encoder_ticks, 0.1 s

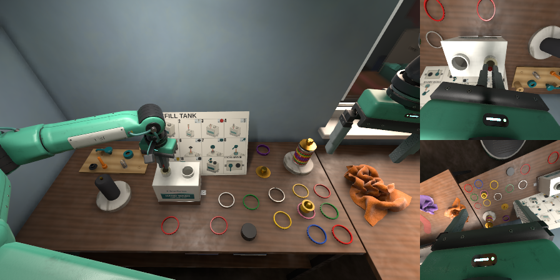R joints 106 57 -79 125 -69 104 -108, 429 -239 472, 0 0 -100, 1 100 0, 110. L joints 68 55 -79 116 -104 90 -120, 508 256 208, 0 0 -100, 0 100 0, 11. Torso joints 735. Base. Camera 135 15 749, 69 13 -71, 18 -98 0
3250,2692,1152,3471,1266,3234,825,110,2824,2669,1151,3363,862,3067,683,11,735,0,0,2048

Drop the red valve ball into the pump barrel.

3250,2692,1152,3471,1266,3234,825,110,2823,2668,1151,3360,861,3065,682,9,735,0,0,2048
